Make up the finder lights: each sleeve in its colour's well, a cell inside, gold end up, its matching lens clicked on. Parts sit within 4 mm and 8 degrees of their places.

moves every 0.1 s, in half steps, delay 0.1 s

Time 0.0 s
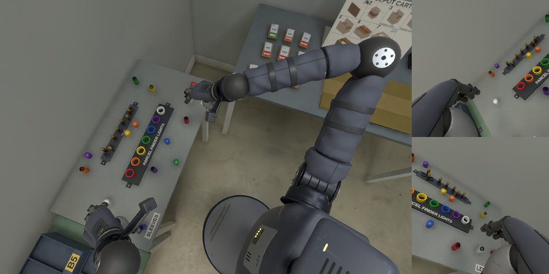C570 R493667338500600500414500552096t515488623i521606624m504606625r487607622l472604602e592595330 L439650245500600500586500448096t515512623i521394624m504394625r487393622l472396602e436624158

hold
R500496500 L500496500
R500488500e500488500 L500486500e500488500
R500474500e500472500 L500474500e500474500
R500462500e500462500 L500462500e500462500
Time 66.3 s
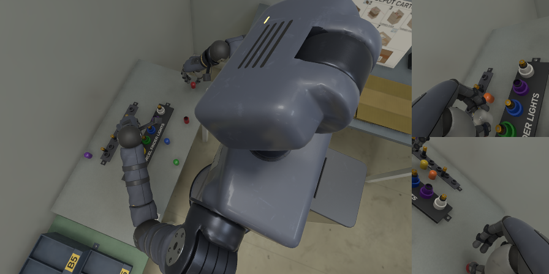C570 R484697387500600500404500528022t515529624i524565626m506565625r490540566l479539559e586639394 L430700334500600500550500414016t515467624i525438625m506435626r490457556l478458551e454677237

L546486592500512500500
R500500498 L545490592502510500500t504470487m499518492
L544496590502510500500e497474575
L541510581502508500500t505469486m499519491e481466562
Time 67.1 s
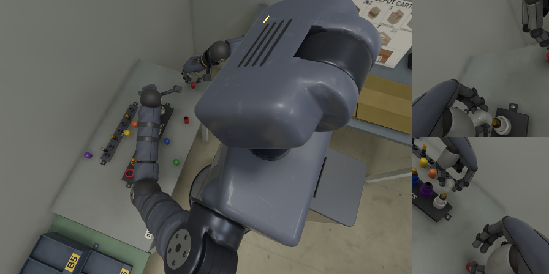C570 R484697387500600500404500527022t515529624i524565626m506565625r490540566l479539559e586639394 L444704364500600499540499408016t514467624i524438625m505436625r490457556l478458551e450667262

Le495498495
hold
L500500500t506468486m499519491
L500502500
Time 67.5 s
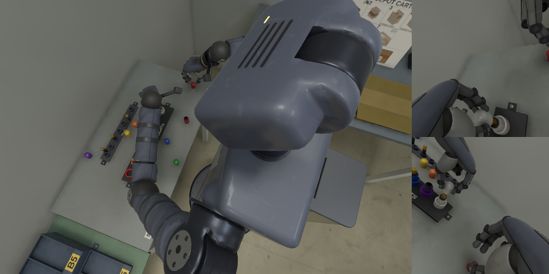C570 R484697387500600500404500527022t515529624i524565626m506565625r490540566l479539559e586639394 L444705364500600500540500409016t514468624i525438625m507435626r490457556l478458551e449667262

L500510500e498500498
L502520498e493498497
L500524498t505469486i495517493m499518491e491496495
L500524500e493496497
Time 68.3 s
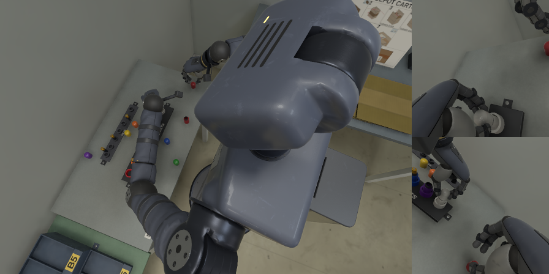C570 R484697387500600500404500527022t515529624i524565626m506565625r490540566l479539559e586639394 L444712364500600500540500409016t515468624i523437625m506436625r490457556l478458551e448667261

L502532498e498500498
L501544496e492496499
L499546496t505462481i497518493e496498499
L499544496t505461481i497518493
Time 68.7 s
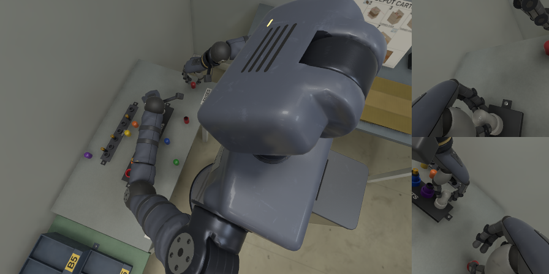C570 R484697387500600500404500527022t515529624i524565626m506565625r490540566l479539559e586639394 L444716364500600501540501409015t516468624i523438625m507437624r490457556l478458551e447665261

Li498519493
L501516494i498518493
L501500496
L500482498
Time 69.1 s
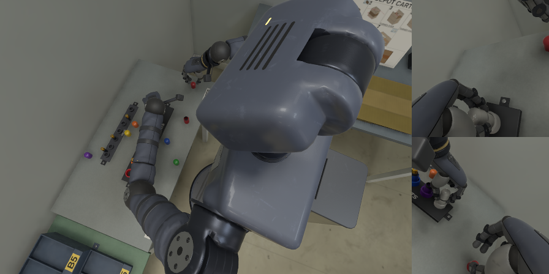C570 R484697387500600500404500527022t515529624i524565626m506565625r490540566l479539559e586639394 L444716364500600500541500409014t516467624i524439625m507437625r490457556l478458551e447665261

L500470500t504463482
L499470496t504470484i497514494m498518491
L501478496t504475488
Lt504478489i498513494m498518491
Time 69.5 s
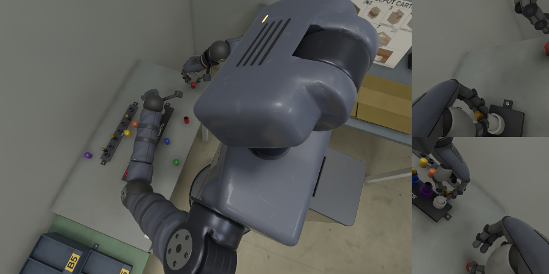C570 R484697387500600500404500528022t515529624i524565626m506565625r490540566l479539559e586639394 L444711364500600500540500409009t516462622i523440625m506435626r490457556l478458551e445664261

Lt502481492i499512495m500515493
Lt499487495i499508497m500511495
L500500502
Lt499485494i499507498m500511495
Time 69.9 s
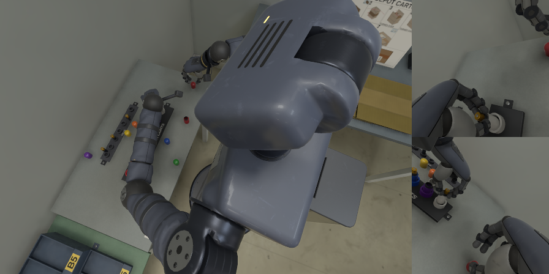C570 R484697387500600500404500527022t515529624i524565626m506565625r490540566l479539559e586639394 L444711364500600500540500409010t517463623i523441624m505436625r490457556l478458551e445664261

hold
Lt500483493i499508497
Lt500482493m500512495
hold
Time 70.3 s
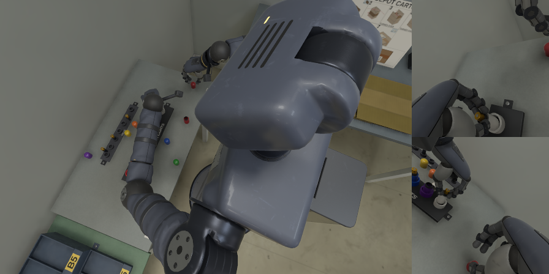C570 R484697387500600500404500527022t515529624i524565626m506565625r490540566l479539559e586639394 L444711364500600500540500409009t516463623i523441624m506436625r490457556l478458551e445664261

hold
hold
hold
hold
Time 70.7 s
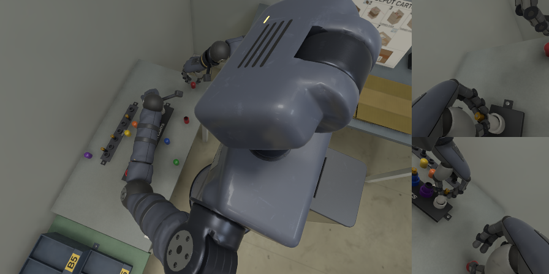C570 R484697387500600500404500527022t515529624i524565626m506565625r490540566l479539559e586639394 L444711364500600500540500409010t516463623i523441624m506436625r490457556l478458551e445664261

L500508500t500486495i499506498m500509496
L500516500t500495499i500502500m500503499
Lt500501500i500499500m500499500
L500506498t500502500i500498500m500498500
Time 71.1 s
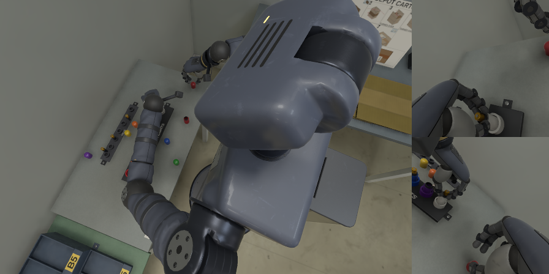C570 R484697387500600500404500527022t515529624i524565626m506565625r490540566l479539559e586639394 L444713364500600500540500409012t515465623i524440625m506435626r490457556l478458551e446665261

L500500498t500503500i500497500m500497500
L500498498t500503500i500496500m500496500
L500486500t500511501i500491501m500493500r500500503l500502504
L500472500i500491501m500495500r500501504l500501503
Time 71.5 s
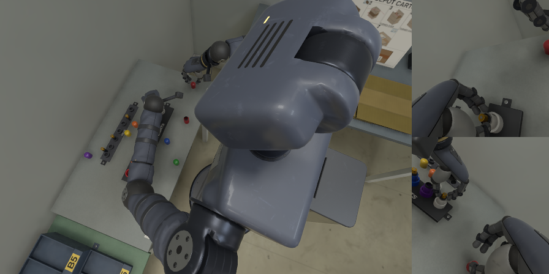C570 R484697387500600500404500527022t515529624i524565626m506565625r490540566l479539559e586639394 L444711364500600500540500409026t515472624i524433625m506429626r490458557l478459553e446664261

L506458497t500508501r500502507l501502506
L515454492t500504500i500497500r500501504l501500503
L542468481500502500500r500499503l500500503e495500491
L568486471500506500500i500499500r500500502l500500502
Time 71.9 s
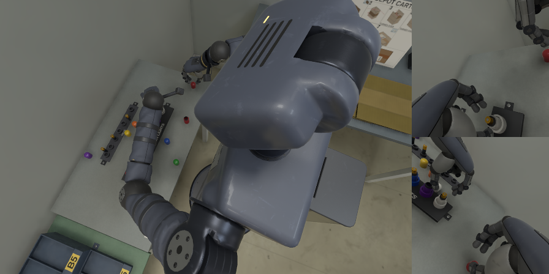C570 R484697387500600500404500527022t515529624i524565626m506565625r490540566l479539559e586639394 L449704362500600500540500408035t515478624i524428625m506427626r490459563l478460557e444664260

L588506464500508500500t500501500r500500502
L593518459500510500500
L589528460500508500500r500501501l501500501
L578534466500506498500r500501501
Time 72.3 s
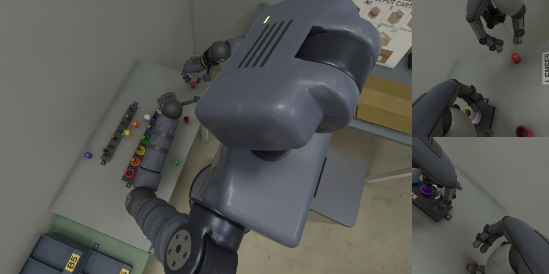C570 R484697387500600500404500527022t515529624i524565626m506565625r490540566l479539559e586639394 L470708353500600500534500406036t515478624i524428625m506427626r490459565l479460559e449670255

L551534478500504498500r500501501
L525528490l500501501
L508516497r500500501
L502506500e496498503
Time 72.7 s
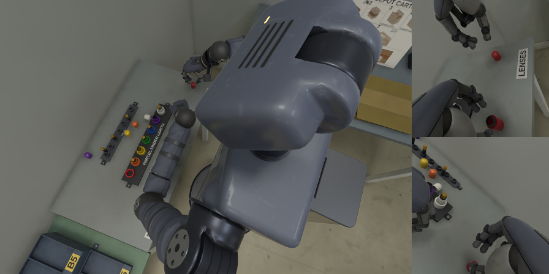C570 R484697387500600500404500527022t515529624i524565626m506565625r490540566l479539559e586639394 L475712351500600500533500405036t515478624i524428625m506427626r490460566l479461560e453673253

hold
hold
L500508500
L500518500
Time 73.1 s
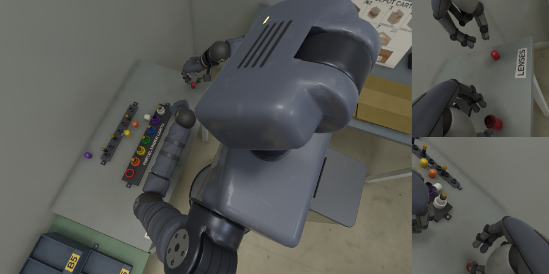C570 R484697387500600500404500527022t515529624i524565626m506565625r490540566l479539559e586639394 L475713351500600500533500405036t515478624i524428625m506427626r490460566l479461560e453673253

L500528500
L500530498
L500526498
L500518500
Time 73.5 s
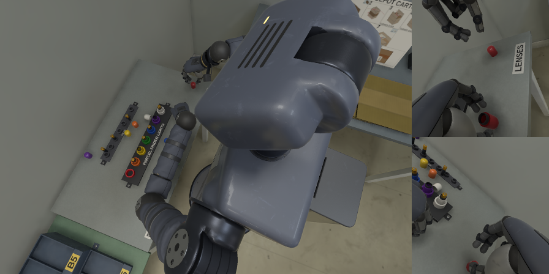C570 R484697387500600500404500527022t515529624i524565626m506565625r490540566l479539559e586639394 L475719351500600500533500405036t515478624i524428625m506427626r490460566l479461560e454674252

L500510500
hold
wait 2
Rt500493500i500507500m500507500 Lt500492500i500508500m500509500
L500502500t500489500i500512500m500512500
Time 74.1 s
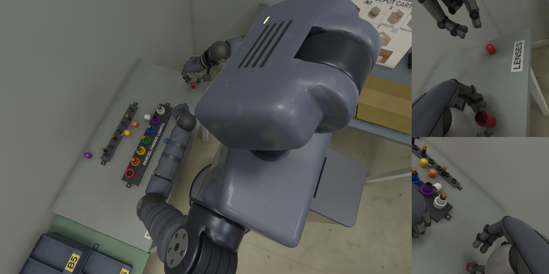C570 R484697387500600500404500527022t515528624i524566626m506565625r490540566l479539559e586639394 L475720351500600500533500405035t515478624i524428625m506428626r490460566l479461560e455675252

Rt500494500m500506500 Lt500495500i500506500m500505499
Lt501490498i499505499m500505498r500500499l500499499
Lt502476491i498510496m499511494r500500497l501500497
Lt504463483i497518493m499518492l501500497
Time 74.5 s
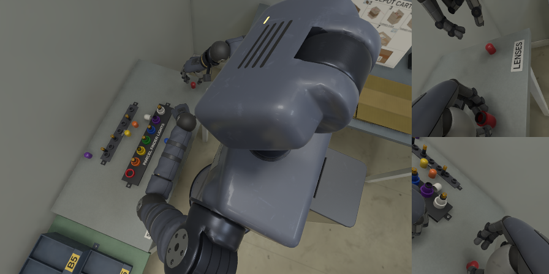C570 R484697387500600500404500527036t515522624i524572626m506572625r490540566l479539559e586639394 L475721351500600500533500405019t515470624i524437625m506436625r490460566l478461559e455675252

Lt504464482i497519492m499519491r500500497l501500497
R500500498 L500498498t505464483i497520492m500520491r500500497l501500497
R498502488 L497486496t505465483r500500497
R494504473500496500500 L493474493r500500497l500500498
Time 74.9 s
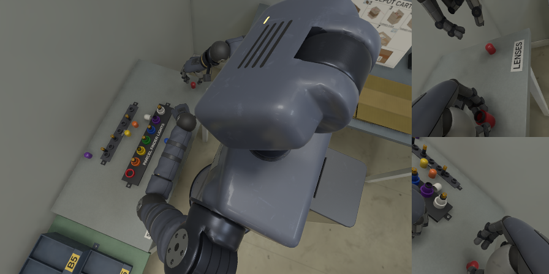C570 R484697387500600500404500527036t515521624i524572626m506572625r490540566l479539559e586640394 L475720351500600500533500405016t515468623i524437625m508436625r490460561l479461555e454675252

R488506449500490500500 L474462474500498500500t505466484i497517493m496519491r500500497l500500498
R483510428500486500500 L452458453500494500500t505469486i497515494m496517493l500499498e461486457
R478514410500480500500 L435464435500492500500t505471488i497514495m497516493r500499498l500499498e454484438
R475514403500476500500 L430474426500490500500t504473489m500514494e459484427
